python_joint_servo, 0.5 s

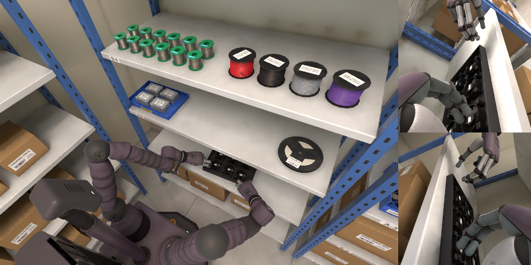R joints 11 6 -27 134 -110 -50 -1, 516 -319 607, 57 7 -82, 24 94 24, 58, tips 15 6 139, 23 79 140, 6 79 141, -9 33 69, -22 31 62. L joints -36 18 -12 136 -39 -18 -14, 532 -21 608, 41 -9 -91, -32 92 -24, 59, tips 15 -5 140, 23 -79 140, 6 -79 141, -9 -32 70, -22 -32 62. Torso joints 135. Camera 13 -450 1726, 50 40 -77, 52 -85 -10
right.servo_j([0.185, 0.106, -0.479, 2.334, -1.921, -0.873, -0.013])
right.gripper.move(0.058)
right.move_thumb(0.015, 0.006, 0.139)
right.move_index(0.023, 0.079, 0.140)
right.move_middle(0.006, 0.079, 0.141)
right.move_ring(-0.009, 0.033, 0.069)
right.move_little(-0.022, 0.031, 0.062)
left.servo_j([-0.632, 0.318, -0.214, 2.368, -0.678, -0.307, -0.247])
left.gripper.move(0.059)
left.move_thumb(0.015, -0.005, 0.140)
left.move_index(0.023, -0.079, 0.140)
left.move_middle(0.006, -0.079, 0.141)
left.move_ring(-0.009, -0.032, 0.070)
left.move_little(-0.022, -0.032, 0.062)
torso.move(0.135)

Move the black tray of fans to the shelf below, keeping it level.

right.servo_j([0.235, -0.020, -0.531, 2.447, -2.033, -0.893, -0.022])
right.gripper.move(0.060)
right.move_thumb(0.015, 0.005, 0.139)
right.move_middle(0.006, 0.080, 0.140)
right.move_ring(-0.009, 0.032, 0.070)
left.servo_j([-0.891, 0.207, -0.319, 2.514, -0.323, -0.286, -0.476])
left.gripper.move(0.060)
left.move_thumb(0.015, -0.004, 0.140)
left.move_index(0.023, -0.080, 0.140)
left.move_ring(-0.009, -0.033, 0.070)
left.move_little(-0.022, -0.032, 0.063)
